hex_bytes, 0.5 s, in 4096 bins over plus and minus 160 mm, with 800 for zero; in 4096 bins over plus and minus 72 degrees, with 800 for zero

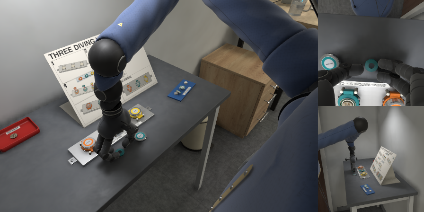R -136 615 485, 0 100 0, -68 0 -73, 28, tips 0 -27 158, 15 24 161, -15 23 160. Base. Camera 1511, 0 65 76, 100 0 0

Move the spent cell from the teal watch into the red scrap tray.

6D7753610800800800D2480080E7FC800800800800800800800800800
